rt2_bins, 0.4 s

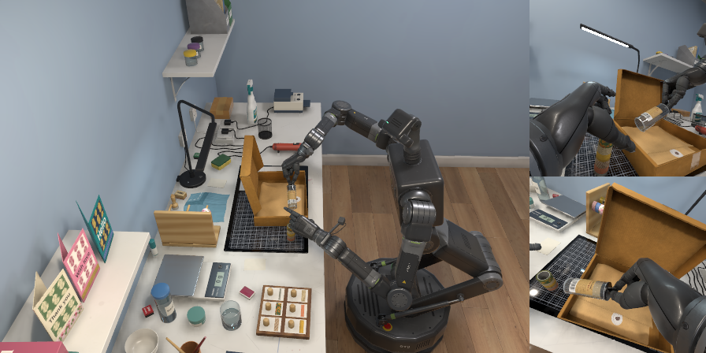R 545 -84 172, -1 32 -95, 100 -2 -2, 0, tips 16 40 124, 17 51 126, 6 45 64, -10 43 57, -22 42 52. L 517 97 147, 40 -86 -32, -76 -11 -64, 71, tips 15 12 123, 16 -105 124, 6 -43 76, -10 -40 66, -21 -39 60. Base. Camera 494 1442 1436, 8 -78 -63, -100 -7 -5

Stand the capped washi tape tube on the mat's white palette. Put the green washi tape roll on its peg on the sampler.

0 129 114 140 84 101 164 255 127 128 128 128 128 128 128 128 128 128 128 128 128 128 128 131 130 126 176 127 123 137 128 112 124 127 143 126 128 128 128 128 128 128 128 128 128 128 128 128
